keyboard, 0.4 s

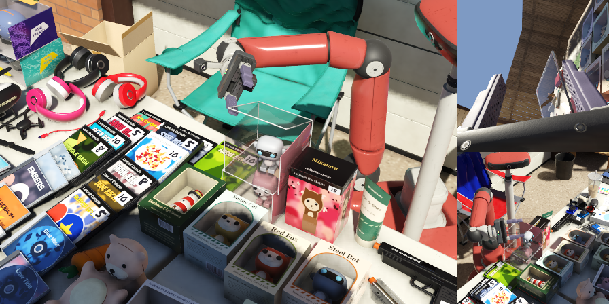R 27 714 1050, 8 -11 -99, -41 90 -13, 64. Camera 1756, 0 64 77, 100 0 0

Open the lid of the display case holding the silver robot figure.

> d12 r13 w8 i1 e2 j17 x6
